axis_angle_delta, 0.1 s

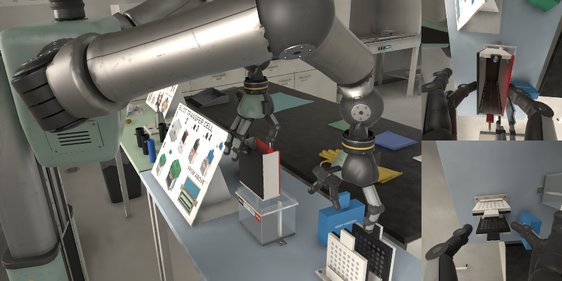R 584 -197 198, 0 1 -100, -28 96 1, 69, tips 0 -45 145, 23 103 129, 0 42 146, -23 103 129. L 449 54 266, 0 -1 -100, 96 28 -1, 48, tips 0 35 145, 23 -77 145, 0 -31 146, -23 -78 145. Base. Camera 232 -805 643, 10 92 -37, 99 -14 -7

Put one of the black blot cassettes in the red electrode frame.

right position: -0.1 0.0 -0.5; gripper: 6.2; thumb: 0.0 0.5 0.0; index: 0.0 0.0 0.0; middle: 0.0 -0.5 0.1; ring: 0.0 0.0 0.0
left position: 0.0 0.0 -0.1; gripper: 3.4; thumb: 0.0 -1.4 -0.3; index: 0.0 0.0 0.0; middle: 0.0 1.9 -0.5; ring: 0.0 0.0 0.0
